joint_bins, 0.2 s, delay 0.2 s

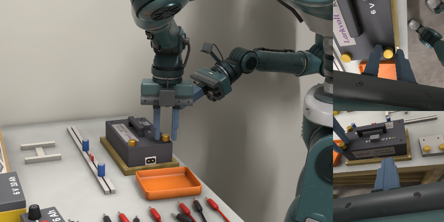R joints -1 25 -47 118 13 -35 3, 362 29 99, 56 68 -47, 78 -63 1, 0. L joints 77 51 -112 120 -115 67 -171, 337 195 76, 1 -1 -100, -92 -39 0, 26. Torso joints 508. Base. Camera -40 1138 451, 35 -89 -30, -93 -38 3

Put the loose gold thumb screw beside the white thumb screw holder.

128 128 128 128 128 128 128 1 128 128 128 128 128 128 128 17 128 128 128 128
